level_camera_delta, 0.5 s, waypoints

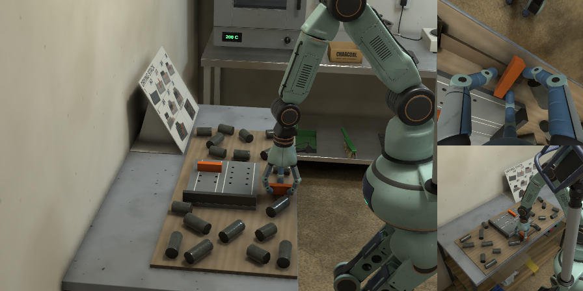R 206 943 1623, 0 100 0, -10 0 -99, 50, tips 0 -33 147, 28 16 147, -29 16 147. Base. Camera 993, 1 44 90, 100 -2 0

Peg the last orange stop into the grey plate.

R500504500500500500475t500514500i488494500m512494500
